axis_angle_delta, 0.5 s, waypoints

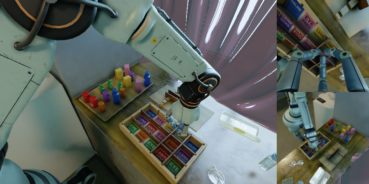R 439 -239 82, -2 8 -100, 18 -98 -8, 10, tips 0 -14 144, 11 6 143, -10 6 143. Base. Camera 102 -340 573, 55 48 -68, 64 -77 -3

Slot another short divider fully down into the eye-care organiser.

position: 8.6 3.9 0.1; rotation: -0.05 -0.03 1.00 35.2; gripper: 0.0; thumb: 0.0 0.6 -0.1; index: -0.8 -0.4 -0.3; middle: 0.8 -0.5 -0.3
base: 0.0 0.0 0.0
